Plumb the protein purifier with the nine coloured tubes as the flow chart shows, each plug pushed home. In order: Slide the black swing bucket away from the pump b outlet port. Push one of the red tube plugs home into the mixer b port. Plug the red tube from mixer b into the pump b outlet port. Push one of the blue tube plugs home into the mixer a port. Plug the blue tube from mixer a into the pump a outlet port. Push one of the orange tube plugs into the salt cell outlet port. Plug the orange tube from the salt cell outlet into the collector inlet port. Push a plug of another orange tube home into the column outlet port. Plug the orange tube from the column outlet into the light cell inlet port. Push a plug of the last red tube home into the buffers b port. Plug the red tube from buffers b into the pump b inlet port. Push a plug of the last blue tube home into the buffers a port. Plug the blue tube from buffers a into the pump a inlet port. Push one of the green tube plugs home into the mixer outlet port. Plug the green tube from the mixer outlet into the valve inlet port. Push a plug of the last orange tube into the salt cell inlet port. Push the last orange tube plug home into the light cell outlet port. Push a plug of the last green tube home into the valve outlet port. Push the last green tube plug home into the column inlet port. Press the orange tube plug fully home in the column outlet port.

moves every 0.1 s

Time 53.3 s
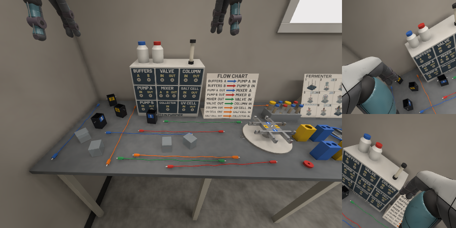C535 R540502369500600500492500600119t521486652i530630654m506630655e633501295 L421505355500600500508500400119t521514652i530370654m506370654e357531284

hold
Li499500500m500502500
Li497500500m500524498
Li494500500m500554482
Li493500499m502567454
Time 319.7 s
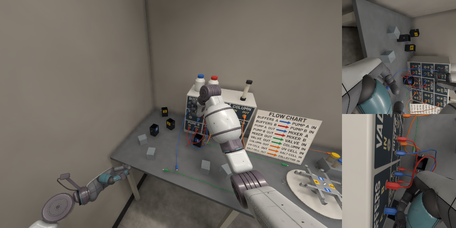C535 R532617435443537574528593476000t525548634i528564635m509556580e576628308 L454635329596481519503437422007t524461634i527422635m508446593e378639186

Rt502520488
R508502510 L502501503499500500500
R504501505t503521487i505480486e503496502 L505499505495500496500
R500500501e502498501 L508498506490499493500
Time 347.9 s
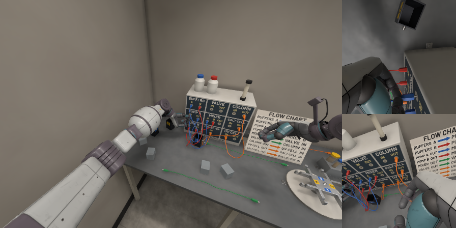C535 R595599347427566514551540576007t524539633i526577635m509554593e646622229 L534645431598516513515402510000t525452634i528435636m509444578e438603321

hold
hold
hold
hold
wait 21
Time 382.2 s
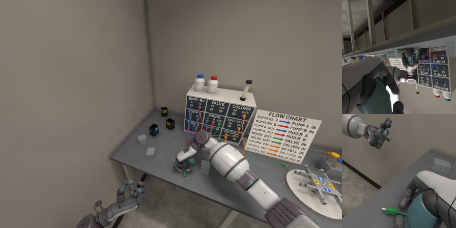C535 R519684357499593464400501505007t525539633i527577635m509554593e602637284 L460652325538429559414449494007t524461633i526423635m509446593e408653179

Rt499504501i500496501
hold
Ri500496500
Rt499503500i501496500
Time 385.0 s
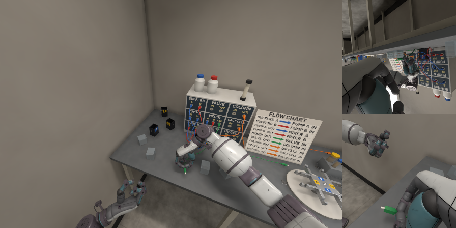C535 R519673356499593464400502506000t525548633i528564636m509555583e604635285 L460652325538429559414449494007t524461633i526423635m509446593e408653178

R500495499m500499504
R501478499499502499500m500500503
R502462499498505498500
R504455498496510497500m500500502
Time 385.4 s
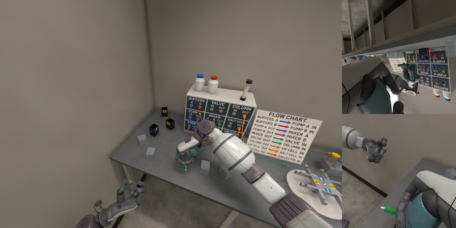C535 R519661356499593463401504511000t525548633i528564636m509554586e606633286 L460652325538429559414449494007t524461633i526423635m509446593e408653178

R505457496493515497500
R506460496492517496500
R506463496493517496500e509496499
R506467497493517497500m500500501
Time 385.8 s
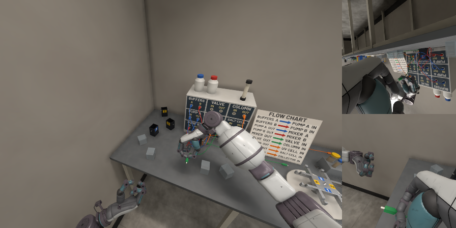C535 R522644353494589454407511534000t525548633i528564636m509554587e611630286 L460652325538429559414449494007t524461633i526423635m509446593e408653178

R506469497492517497500
R508469498492517497500
R509471499493517497500m500500501
R510473500493517498500
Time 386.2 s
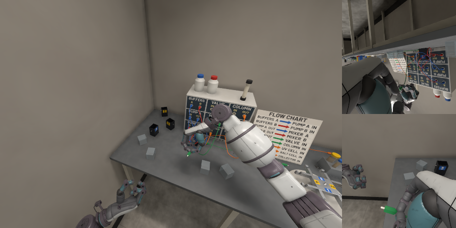C535 R525631352485584448419520555000t525548633i528564636m509554588e615627286 L460652325538429559414449494007t524461633i526423635m509446593e408653178

R511474502493517498500
R513475503492517499500
R514477504492517499500
R516479505493517499500
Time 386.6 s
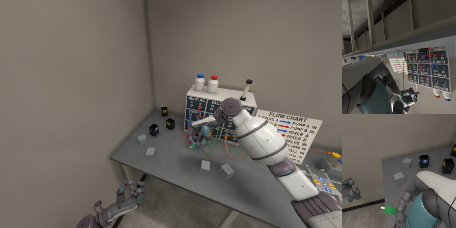C535 R529622353474579444433528569000t525548633i528564636m509554589e620624285 L460652325538429559414449494007t524461633i526423635m509446593e408653178

R516480505493517499500
R517481506493517499500m500500499
R518482506493517500500
R518483507493517500500
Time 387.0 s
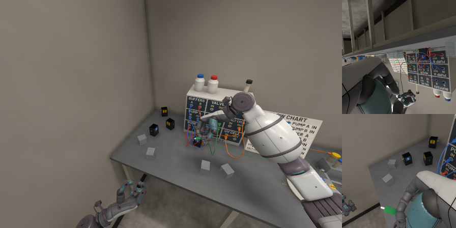C535 R537612356459572445455537582000t525548633i528564636m509554588e625621283 L460652325538429559414449494007t524461633i526423635m509446593e408653178

R519485508493517500500
R518486508493517501500
R519487508492517501500e508497494
R519488508492517501500
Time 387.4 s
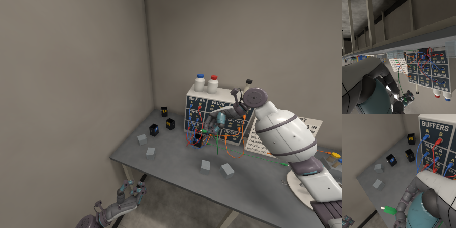C535 R543606359446567449474545586000t525548633i528564636m509554588e629618281 L460652325538429559414449494007t524461633i526423635m509446593e408653178

R519489508493517501500
R518489509493517502500
R518490509493517502500
R518490510493517502500
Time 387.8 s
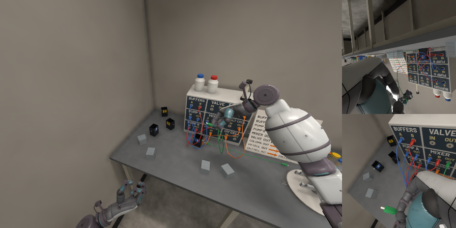C535 R551601364431559459497555584000t525548633i528564636m509554588e633616278 L460652325538429559414449494007t524461633i526423635m509446593e408653178

R517491510493517502500
R517493511493517502500
R516495512493517503500
R515496514493517503500
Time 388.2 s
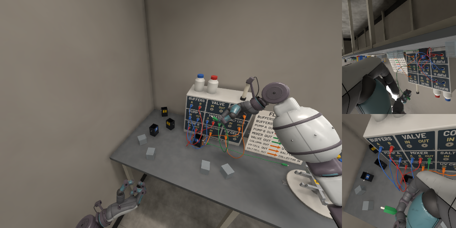C535 R558597370419552472515564576000t525548633i528564636m509554588e636615276 L460652325538429559414449494007t524461633i526423635m509446593e408653178

R512497515493517503500
R510499516494517503500
R508502517494517504500e495505500
R506505517493516504500e493507501
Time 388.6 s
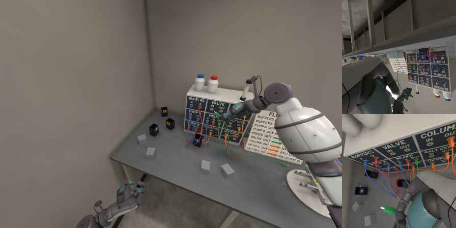C535 R561597376412546486527571565000t525548633i528564636m509554588e635616275 L460652325538429559414449494007t524461633i526423635m509446593e408653178

R504507517493516504500
R501508516493517504500
R499509515494517504500
R497511515494517505500
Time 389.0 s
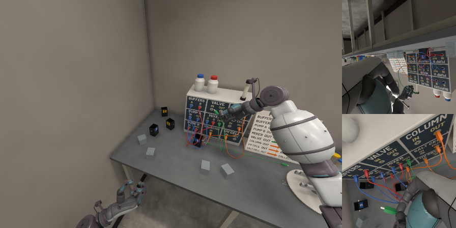C535 R562600385408539506537580548000t525548633i528564636m509554588e632619276 L460652325538429559414449494007t524461633i526423635m509446593e408653178

R496512514493517505500m500500501
R495512513493517505500
R495512513494517505500
R494513512494517506500
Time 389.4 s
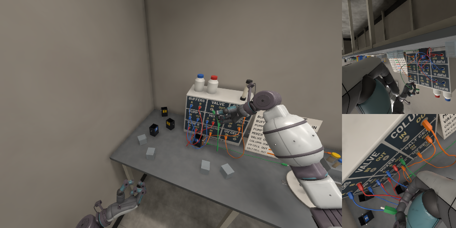C535 R560605392409533526539587530000t525548633i528564636m509554589e628623276 L460652325538429559414449494007t524461633i526423635m509446593e408653178

R494512512494517506500
R494511512494516506500m500500499
R493511512494516506500
R494512512493517506500
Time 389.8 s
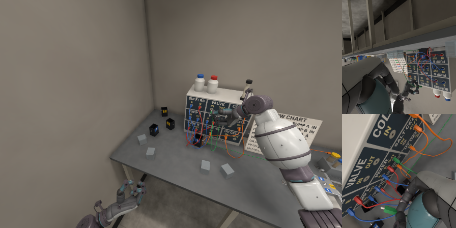C535 R558610398415527544536593512000t525547633i528564636m509554588e621629277 L460652325538429559414449494007t524461633i526423635m509446593e408653178

R494512513493517506500
R494511513494516506500
R494510513494516507500
R495509513494516507500
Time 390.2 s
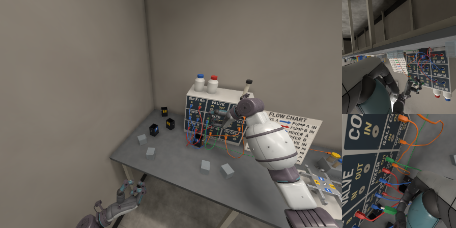C535 R556614404425524561527596495000t525547633i528564636m509554588e613633278 L460652325538429560414449494007t524461633i526423635m509446593e408653178

R496509513494516507500
R497508514494516507500
R499506516495515506500
R502503518497511504500
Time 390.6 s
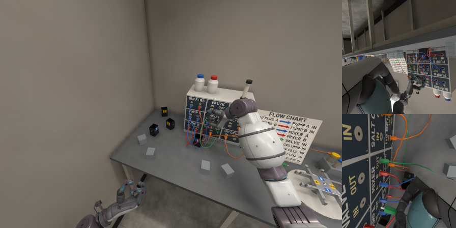C535 R556617410436523573516597484000t525547633i528564636m509554588e605637281 L460652325538429559414449494007t524461633i526423635m509446593e408653178

R505502518498506502500
R506501516
R505500512
R503500506
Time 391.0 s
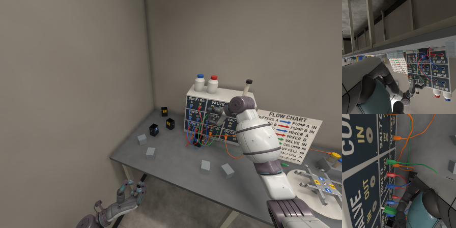C535 R558618417439523576513597481000t525547633i528564636m509554588e603635286 L460652325538429560414449494007t524461633i526423635m509446593e408653178

hold
hold
hold
hold
R500500501
